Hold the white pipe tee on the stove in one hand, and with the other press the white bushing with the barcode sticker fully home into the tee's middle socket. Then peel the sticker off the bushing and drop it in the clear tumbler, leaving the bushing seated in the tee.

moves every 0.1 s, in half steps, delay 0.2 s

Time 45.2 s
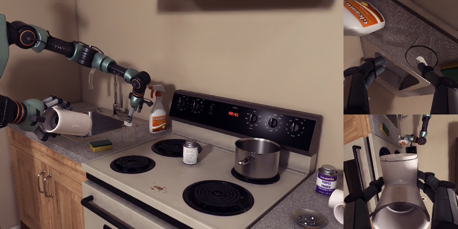C515 R416570485543535583530408524063t500459645i512539646m488539646e323550479 L452612655479584550466542416072t500545645i512456647m488456646e394538656

L499498504
L497496503
hold
hold
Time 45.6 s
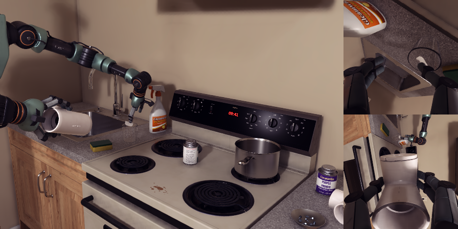C515 R416570485543535583530408524063t500459645i512539646m488539646e323550479 L452612656479584550466542416072t500545645i512456647m488456646e394539656

L496496501
hold
hold
L501504506
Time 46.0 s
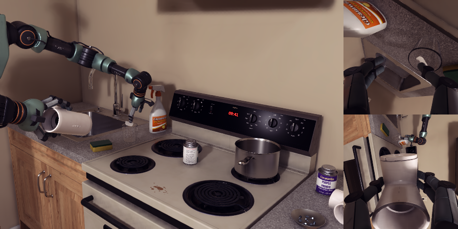C515 R416570485543535583530408524063t500459645i512539646m488539646e323550479 L452612656479584550466542416072t500545645i512456647m488456646e394539656

L506512511
L510512512
L510506512502502500500
L508502510
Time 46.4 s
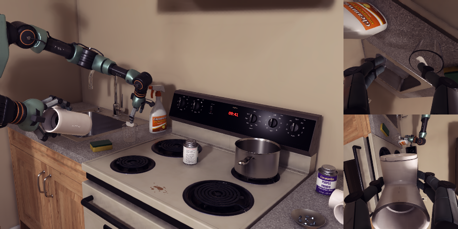C515 R416570485543536583530408524063t500459645i512539646m488539646e323550479 L454614658479584550466542416072t500545645i512456647m488456646e393543654

L507500508
L509496508500500500500
L506496509
L503498505
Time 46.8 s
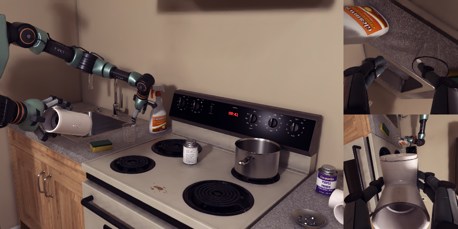C515 R416570485543535583530408524063t500459645i512539646m488539646e323550479 L457615660479584551465542416072t500546645i512456647m488456646e394546651

hold
L496496501
hold
hold
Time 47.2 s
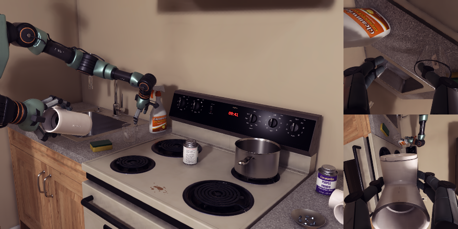C515 R416570485543535583530408524063t500459645i512539646m488539646e323550479 L458615660479584551465542416072t500546645i512456647m488456646e395547650

L495476487
L492456470496502499500
L489450438487508501500
L482458412477514503500
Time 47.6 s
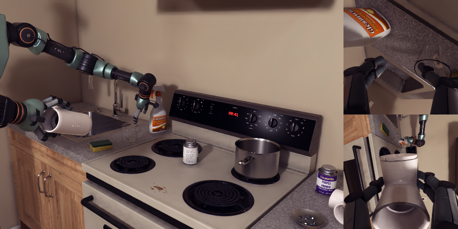C515 R416570485543535583530408524063t500459645i512539646m488539646e323550479 L458611657479584550465541416072t500546645i512456647m488456646e395544651

L479468395471516502500
L478474391469518502500t500504500i500496500m500496500
L477478387467520501500t500512500i500487500m500487500
L479478387467522499500t500518500i500479500m500480500
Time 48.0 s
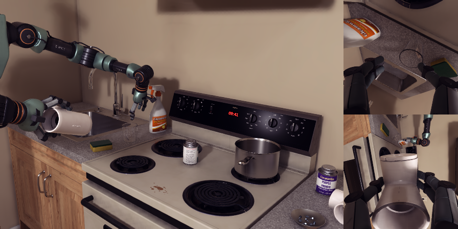C515 R416570485543535583530408524063t500459645i512539646m488539646e323550479 L455605637483591537454526415074t500546645i512456647m488456647e396537654

L479478389465522499500t500519500i500480500m500480500
L479476389465524499500
L480474393467526499500
L479472395467526499500t500502500
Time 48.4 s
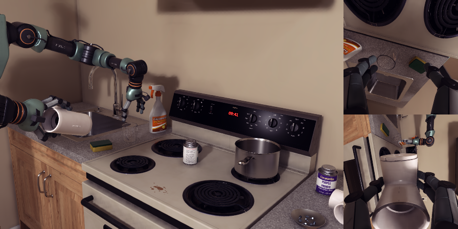C515 R416570485543535583530408524063t500459645i512539646m488539646e323550479 L452602616487597520443509418114t500566646i512435647m488435647e397536654

L480472404469528500500
L479472408469528500500
L480470412471530502500
L481468418471530502500
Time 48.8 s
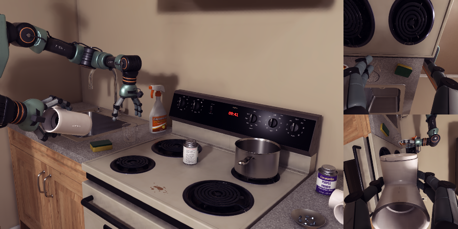C515 R416570485543535583530408524063t500459645i512539646m488539646e323550479 L449597595490599501428493431120t500569646i512432647m488432647e397543650

L480468422473530500500
L479468424473532500500
L481468428474530498500
L482468431472530496500
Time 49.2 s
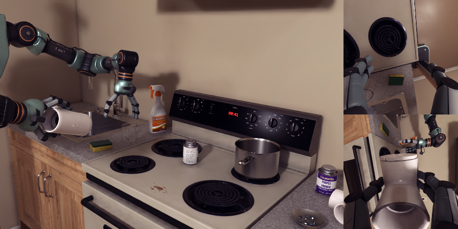C515 R416570485543536583530408524063t500459645i512539646m488539646e323550479 L445590575486597482414479454120t500569646i512432647m488432647e399550642

L480468430473530494500
L480468430473530494500
L481468428473530494500
L481468428473528492500
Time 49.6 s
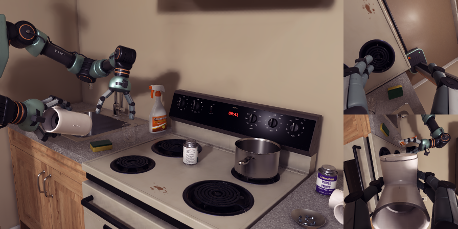C515 R416570485543536583530408524063t500459645i512539646m488539646e323550479 L442584562484594469406476475120t500569646i512432647m488432647e400555635

L481468428473526490500
L481468428472526488500
L481468428472528488500
L480468430472526488500
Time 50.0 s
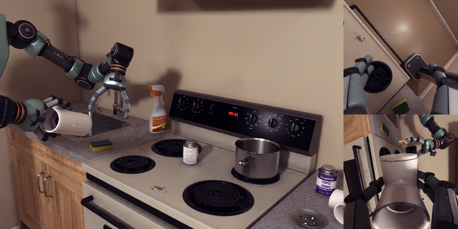C515 R416570485543535583530408524063t500459645i512539646m488539646e323550479 L439578547482587455402479499120t500569646i512432647m488432647e400561625

L482470431472524486500
L481468426471524484500
L481468426471524484500
L481468428471524484500
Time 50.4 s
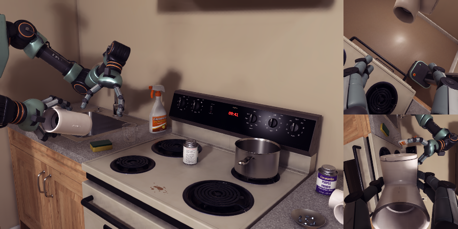C515 R416570485543536583530408524063t500459645i512539646m488539646e323550479 L435571530480578440403492523120t500569646i512432647m488432647e399565615

L480470430471522482500
L481472435473520482500
L485476448479516485500
L488480461484510490500
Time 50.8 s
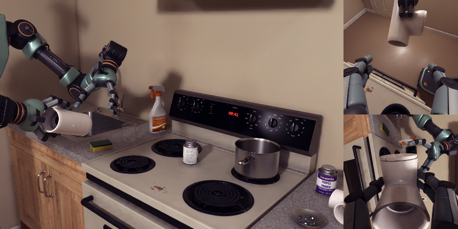C515 R416570484543535583530408524063t500459645i512539646m488539646e323550479 L432565515478567429408510538120t500569646i512432647m488432647e398569604

L492490480491504494500
hold
hold
hold
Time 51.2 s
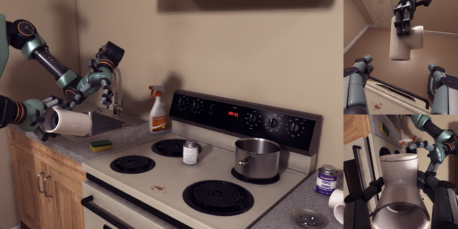C515 R416570484543535583530408524063t500459645i512539646m488539646e323550479 L431563509478563425411518541120t500569646i512432647m488432647e397570600

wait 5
Lt500502500i500498500m500499500
Lt500504500i500496500m500496500
Lt500505500i500495500m500495500
Lm500496500
hold
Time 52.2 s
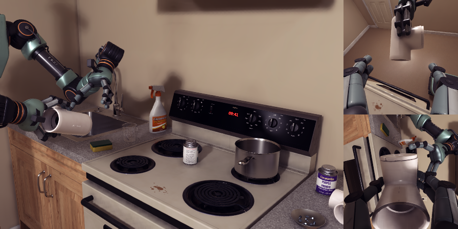C515 R416570485543535583530408524063t500459645i512539646m488539646e323550479 L431563510478563425411518541126t500572645i512429647m488429647e397570600

hold
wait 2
L493512484t500491500i500508500m500509500
L488524469500500502500t500488500i500512500m500512500
L486530462t500489500i500511500m500511500
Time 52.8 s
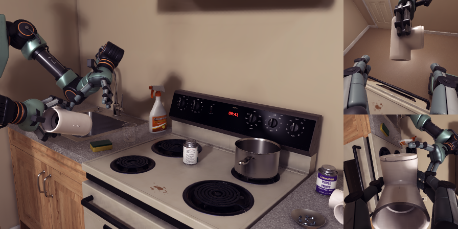C515 R416570485543536583530408524063t500459645i512539646m488539646e323550479 L431564509478563425411518541126t500573646i512428647m488428647e396571599

L486528462t500492499i500510499m500511499
L487528466500498500500t500493500i500511500m500511500
L486524468t500494500i500511500m500511500
L488522471t500494500i500505500m500505500
